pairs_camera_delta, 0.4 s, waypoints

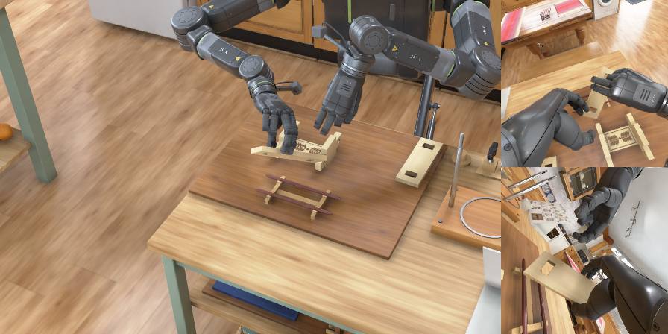R 68 -41 1718, -4 99 -10, 44 -7 -89, 54, tips 15 12 125, 24 80 126, 7 80 125, -10 43 56, -22 42 51. L 171 -114 1707, -15 44 88, 34 -82 46, 37, tips 15 -22 124, 24 -73 125, 6 -75 125, -10 -40 65, -21 -39 59. Base. Camera 1251, -6 -75 -66

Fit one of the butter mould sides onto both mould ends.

R: position x=-37 y=-26 z=+5 rotation rx=-10.6 ry=+5.8 rz=+3.5 grip=-16 thumb thumb_x=+1 thumb_y=+12 thumb_z=-1 index index_x=+0 index_y=-5 index_z=+0 middle middle_x=-1 middle_y=-5 middle_z=-1 ring ring_x=+0 ring_y=+0 ring_z=+1 little little_x=+1 little_y=-1 little_z=+2 | L: position x=-65 y=+41 z=-30 rotation rx=+12.1 ry=-12.1 rz=-3.8 grip=-24 thumb thumb_x=+1 thumb_y=-19 thumb_z=-4 index index_x=-1 index_y=+12 index_z=-2 middle middle_x=+0 middle_y=+10 middle_z=-2 ring ring_x=+0 ring_y=+0 ring_z=-2 little little_x=+1 little_y=-1 little_z=-2 | base forward=+0 left=+1 turn_left=+0.0
